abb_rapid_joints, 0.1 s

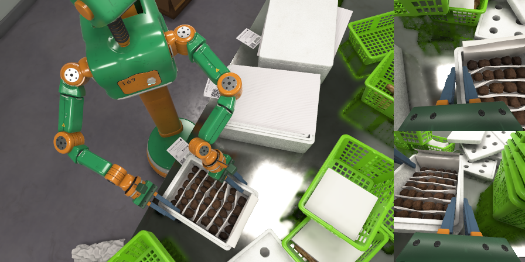R joints 51 32 -63 84 -127 31 7, 538 -27 71, 65 56 -52, 65 -76 0, 16. L joints 85 27 -100 79 -132 83 101, 522 213 70, 48 42 -77, 65 -76 -1, 16. Torso joints 758. Camera 706 101 1011, -41 3 -91, 29 95 -10
T_ROB_R: MoveAbsJ [51.5,32.3,-63.2,84.1,-127.5,31.3,6.5], vmax, fine, tool0;
T_ROB_R: g_MoveTo 16.1;
T_ROB_L: MoveAbsJ [84.6,26.6,-99.7,78.8,-132.3,82.8,100.7], vmax, fine, tool0;
T_ROB_L: g_MoveTo 15.6;
Set_torso [758.4];

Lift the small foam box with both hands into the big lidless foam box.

T_ROB_R: MoveAbsJ [51.5,32.5,-63.1,84.3,-127.4,31.5,6.7], vmax, fine, tool0;
T_ROB_R: g_MoveTo 9.6;
T_ROB_L: MoveAbsJ [84.6,26.9,-100.0,79.2,-132.8,82.7,100.6], vmax, fine, tool0;
T_ROB_L: g_MoveTo 8.4;
